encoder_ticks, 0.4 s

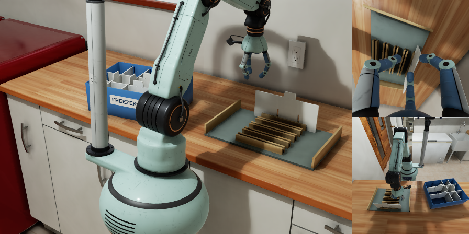R joints 2 20 92 0 64 10, 503 -18 200, -1 0 -100, 98 -21 -1, 46, tips 0 -31 147, 27 15 147, -27 15 147. Torso joints 311. Base. Camera -988 -792 882, 71 54 -46, 60 -80 -2
2072,2274,3090,2051,2780,2158,46,0,-31,147,27,15,147,-27,15,147,311,0,0,2048

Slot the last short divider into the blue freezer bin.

2193,2356,2969,2055,2814,1907,46,0,-31,147,27,15,146,-27,15,147,311,0,0,2048
